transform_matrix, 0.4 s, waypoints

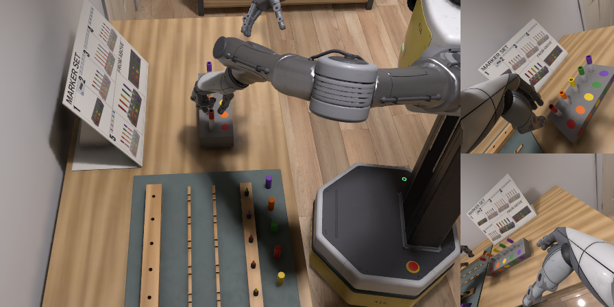R 526 -187 139, -2 91 -42, 91 -16 -38, 104, tips 9 -10 133, 25 112 135, 6 113 135, -11 113 131. L 624 182 158, 3 -1 -100, -98 20 -3, 22, tips 15 -32 134, 26 -69 136, 6 -70 135, -11 -43 71. Base. Camera 460 1104 1145, 8 -62 -78, -99 -13 0
right matrix: 0.410 0.912 -0.017 0.526 0.394 -0.160 0.905 -0.187 0.823 -0.378 -0.425 0.139; gripper: 0.104; thumb: 0.009 -0.010 0.133; index: 0.025 0.112 0.135; middle: 0.006 0.113 0.135; ring: -0.011 0.113 0.131
left matrix: -0.196 -0.980 0.030 0.624 -0.981 0.196 -0.008 0.182 0.002 -0.031 -1.000 0.158; gripper: 0.022; thumb: 0.015 -0.032 0.134; index: 0.026 -0.069 0.136; middle: 0.006 -0.070 0.135; ring: -0.011 -0.043 0.071
base: 0.000 0.000 0.000

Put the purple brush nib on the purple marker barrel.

right matrix: 0.409 0.912 -0.016 0.526 0.395 -0.161 0.905 -0.187 0.822 -0.377 -0.426 0.139; middle: 0.007 0.113 0.135
left matrix: -0.197 -0.980 0.027 0.620 -0.980 0.197 -0.008 0.195 0.002 -0.028 -1.000 0.162; index: 0.026 -0.070 0.136; middle: 0.006 -0.071 0.136
